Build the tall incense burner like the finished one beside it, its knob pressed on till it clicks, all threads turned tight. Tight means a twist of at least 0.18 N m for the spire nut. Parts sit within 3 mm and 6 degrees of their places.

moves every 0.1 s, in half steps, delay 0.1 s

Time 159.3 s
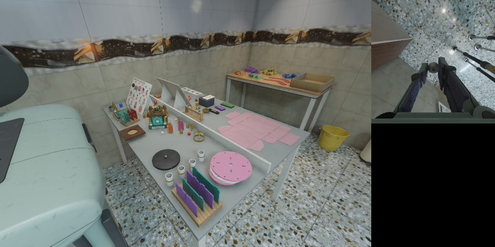C531 R258616349501600500599499486022e306588280

B515500500
hold
hold
hold
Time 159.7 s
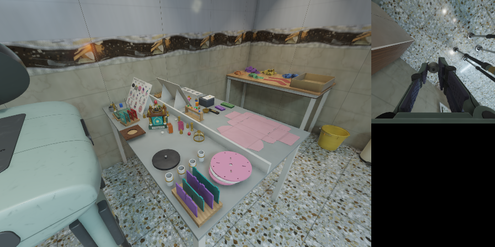C531 R253616355500600500599500486022e301588287

hold
hold
hold
hold
B501500499
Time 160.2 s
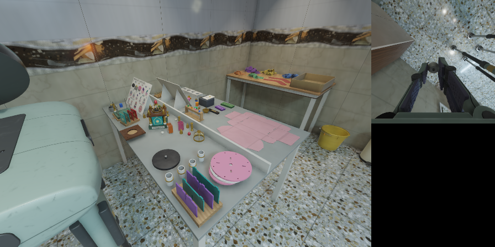C531 R253616355500600500599500486022e302588286

B503502495
B507505488
B511508481
B515510475
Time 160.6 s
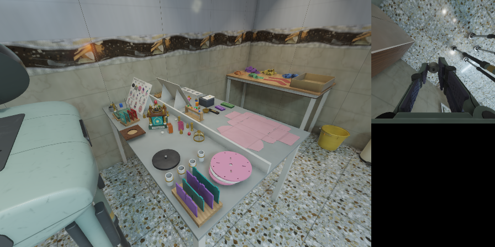C531 R252616359500600500599500484022e300588288

B519512469
B522514462
B526516456
B529518451
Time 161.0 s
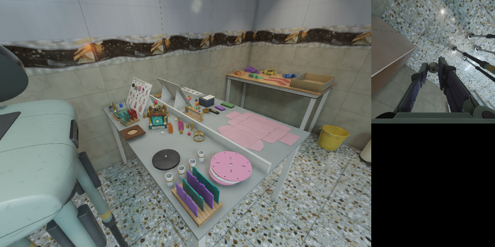C531 R248616376500600500597500474022e290588300

B532519447
B535521442
B539523436
B541524433
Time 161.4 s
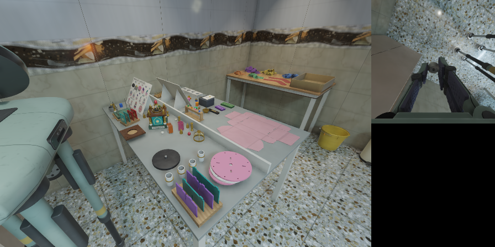C531 R247616406500600500591500458022e275588323

B544525428
B545526426
B546527423
B548528421
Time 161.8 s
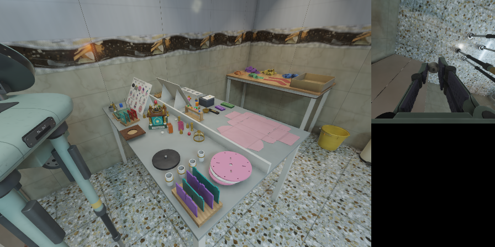C531 R251616444500600500580500439022e261588356

B550529418
B550528418
B550528418
B550529417
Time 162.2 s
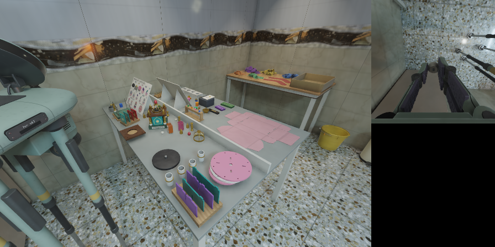C531 R267616484500600500562499422022e255588396

B550529417
B549528419
B548528421
B547527422
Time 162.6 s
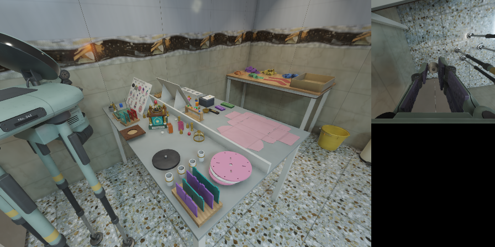C531 R292616519500600500541500409022e258588437

B545526426
B543525430
B541524432
B538523437
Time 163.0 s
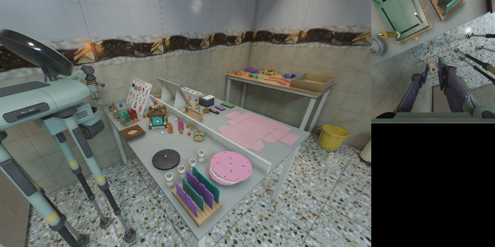C531 R321616545500600500520500402022e270588473

B534521443
B531519448
B529518451
B525516458
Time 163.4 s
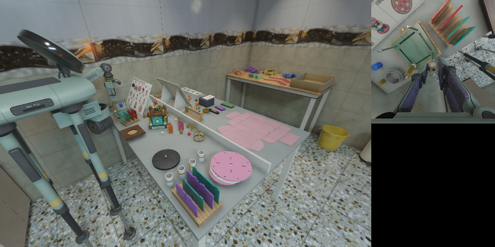C531 R347616560500600500503500400022e286588499

B522514463
B518511469
B514509476
B510507482
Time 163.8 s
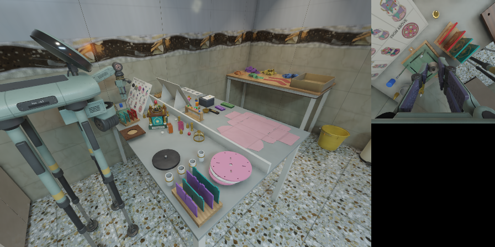C531 R362616567500600500493500400022e297588514

B507504489
hold
hold
hold
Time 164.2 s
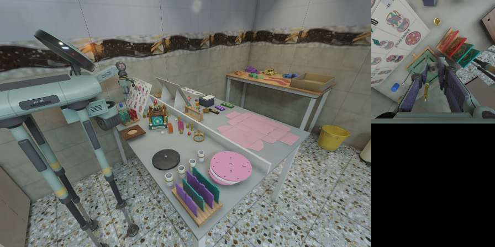C531 R369616569500600500490500401022e302588518

hold
hold
R474508537500502500500e501482490
R446514575e503488497
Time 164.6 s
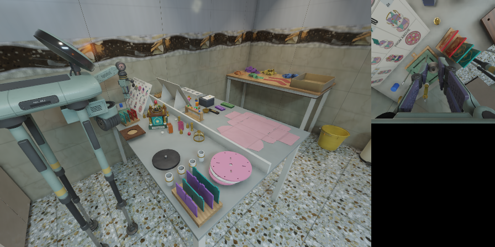C531 R368616570500600500489500401022e302588518

R433516593500502500500e505508512
R436520591502504500500e509518523
R440522584e511516523
R446524573504502501500
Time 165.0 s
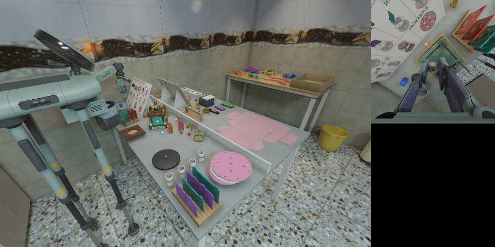C531 R355620589500600499487499401022e303588520

R464524551502502500500
R481520528
R491510512
hold
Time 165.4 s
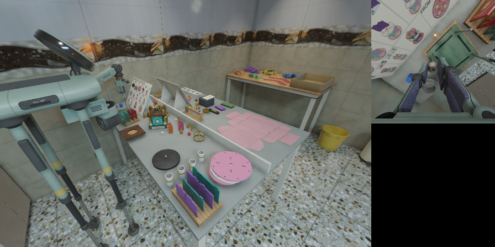C531 R348624598500600499487499401022e305591524

hold
hold
R502522500502502500500e496496493
R502544500e493494488
R500556500e490506491
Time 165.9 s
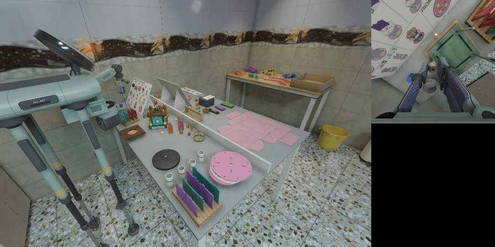C531 R348626598500600500486500401022e304591523

R500566500
R500574500
R500574500
R500568500
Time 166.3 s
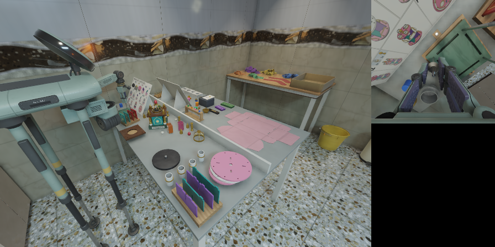C531 R348640598500600501486501401022e302595522

R500558500
R500540500
R500524500
hold
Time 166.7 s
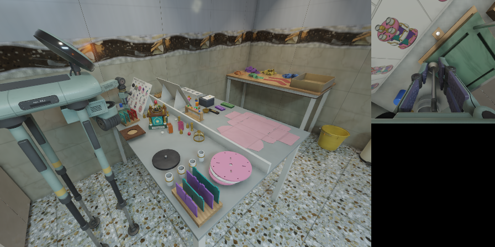C531 R348653598500600501486501401022e300601522

R500502500
hold
hold
R500500500500500502515
hold
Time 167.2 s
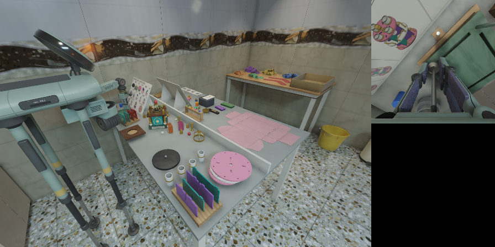C531 R348654598500600501486500401022e300601522

hold
hold
hold
hold
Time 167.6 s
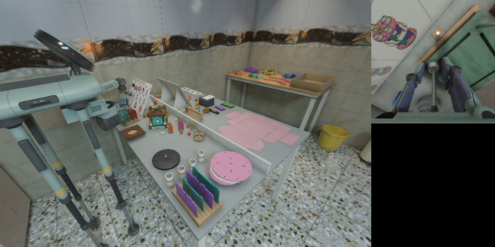C531 R348654598499600500486500401037e300601522

R500472500
R500426500
R500392500
R500384500
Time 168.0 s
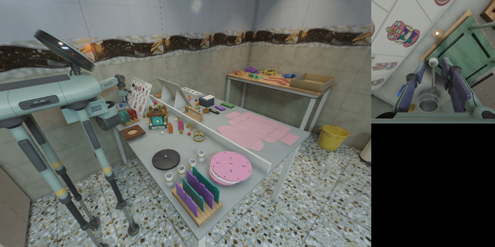C531 R348643598499600501486500401037e301598522

R512392495
R530416487498498500500
R558440475500496500500
R581468465500494500500
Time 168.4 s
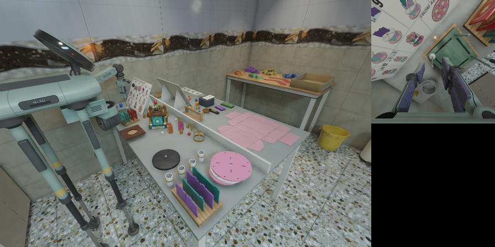C531 R352622596500600500487500401037e306587522

R598486457500494500500e522490518
R607494453498494500500e525498525
R607496453498494500500e530500530
R609496453500494500500e537494532
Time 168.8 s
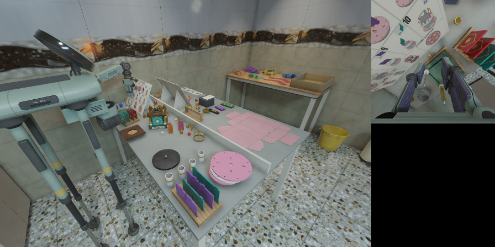C531 R373619587499600500491500400037e311583525

R609496453500492498500e542500537
R607494453499492498500e548500539
R607496453498494500500e556500541
R609496453500494500500e562494538
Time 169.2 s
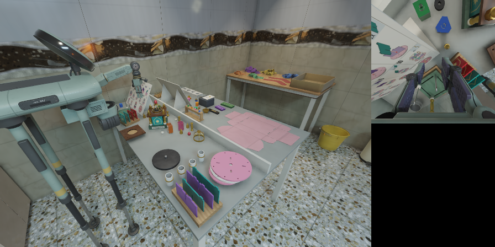C531 R394618578499600500496500400037e320583533

R607494453500494498500e567496537
R609494451499494498500e573494537
R609496453499494498500e580496535
R609496453500494500500e586490528
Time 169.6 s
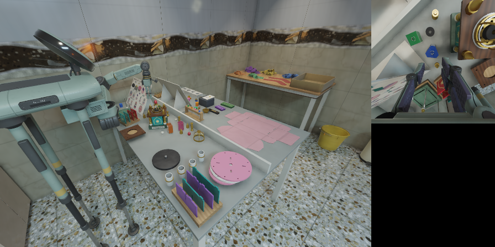C531 R420616566499600500501500400037e335581541

R607496451500494500500
R609494451500492498500
R604494454500492498500
R607494453500494498500
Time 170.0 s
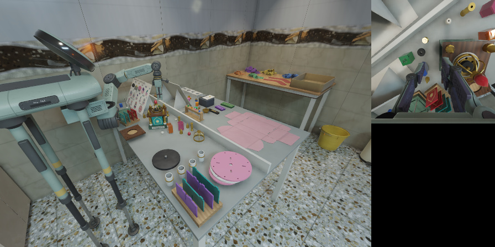C531 R443615555499600500507500400037e354578546

R606498455500494498500e601502507
R601506458500494498500e600520511
R579528466e576524509
R553556476500498498500
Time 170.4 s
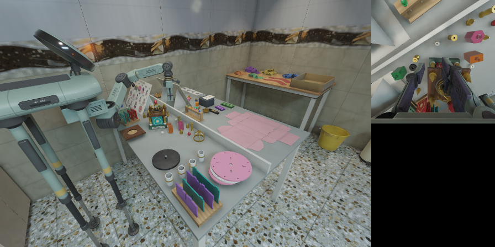C531 R466616545499600500511500401037e376578547

R528582488
R511604497
R502612500
R498612500
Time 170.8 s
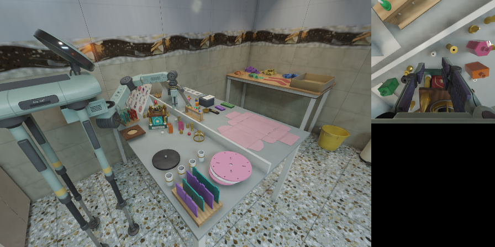C531 R471635543499600500512500401037e382585550

R498592500
R498564501
R500536502
R500514500
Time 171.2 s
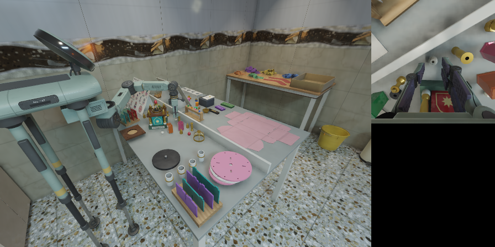C531 R471653543500600500512500401037e381594553

hold
hold
hold
R500500500
R500504500
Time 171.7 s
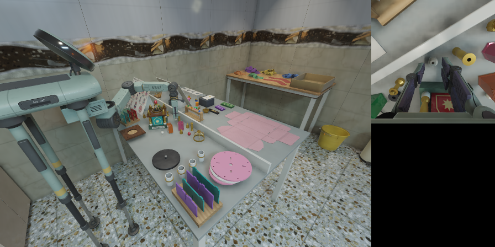C531 R471654543500600500512500401037e381595553

R500524500
R500544500
R502540500498498500500
R502524500498498500477
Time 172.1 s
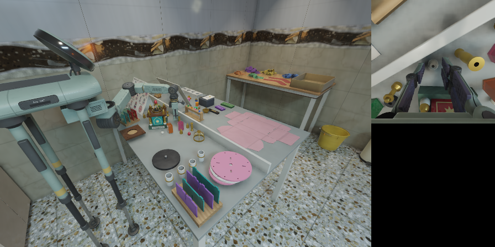C531 R471660543500600500512500401037e381597554

R500510500500500500500
R500504500
hold
hold
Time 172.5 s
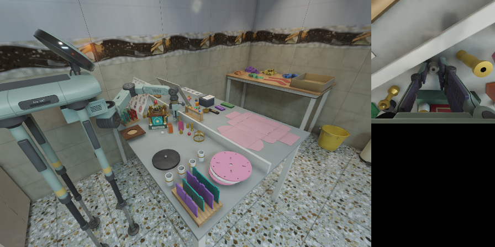C531 R471662543500600500512500401023e381598554

R497450503
R496400509502498499500
R490382522505496495500
R482392539508496494500
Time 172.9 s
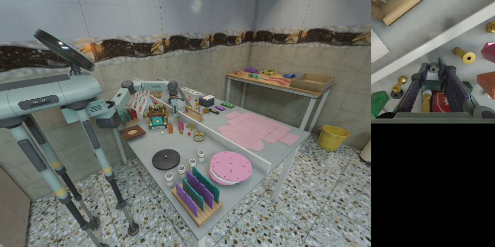C531 R470648544501600501513501401022e380593553

R473402559513494491500
R465406572516492487500
R452424566514492487500
R435438560511494490500
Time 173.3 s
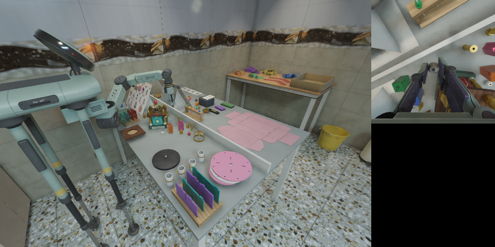C531 R464627557509599510518509402022e371583550

R413464542503498497500
R396486527498500501500
R384498520497502505500
R379500515494504507500
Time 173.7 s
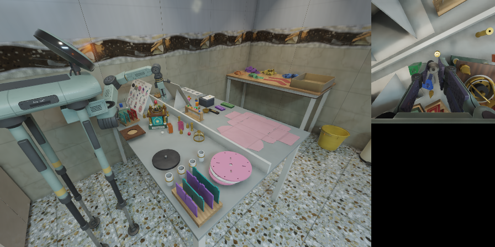C531 R444620566512598513520510403022e353582548

R377502512494504507500
R374504516494502507500
R377504514492502508500e419528469
R377502514492504508500
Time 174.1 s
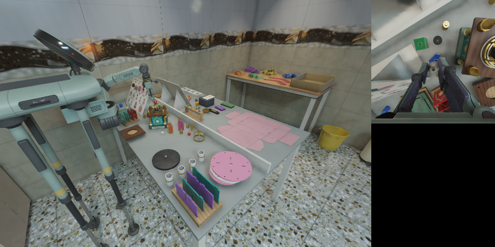C531 R421620569509599510518508402022e331585542

R377502514494504507500
R377502514494504507500e426494440
R377504514494502507500e432488435
R377502514494502507500e440498442
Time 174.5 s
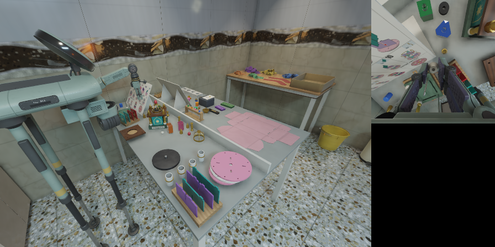C531 R390621573504600504514504401022e314589532

R387508515494504507500e451490442
R404512513495502505500e463488449
R434514508497502503500
R462516505
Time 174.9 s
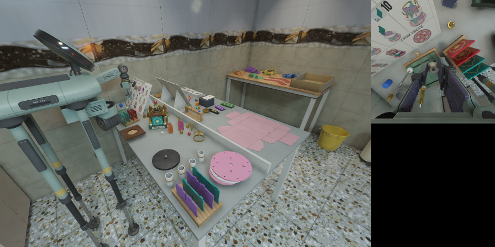C531 R368622575501600500513500401022e303588519

R485512502500500502500
R496504501
hold
hold
R500520500
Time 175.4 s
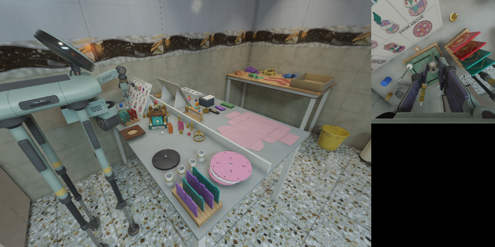C531 R364624576500600500512500401022e301589517

R500544500
R500558500
R500564500
R500572500
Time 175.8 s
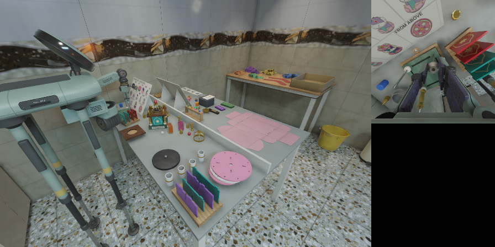C531 R364632576500600500512500401022e299593518

R500574500500500500500
R500568500
R500560500
R500538500
